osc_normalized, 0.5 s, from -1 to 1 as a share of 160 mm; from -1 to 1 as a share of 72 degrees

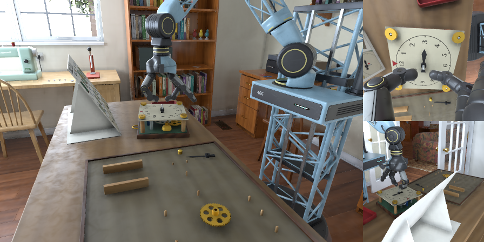R 581 -165 120, 0 1 -100, -94 35 1, 24, tips 0 -24 158, 30 125 157, 0 23 160, -30 124 157. Base. Camera 912 663 396, -42 -83 -38, -89 45 2

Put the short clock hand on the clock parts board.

[-0.010, 0.007, -0.079, -0.003, -0.004, 0.004, 0.69, 0.000, 0.000, 0.000, 0.000, 0.000, 0.000, 0.000, 0.000, 0.000, 0.000, 0.000, 0.000, 0.000, 0.000, 0.000]
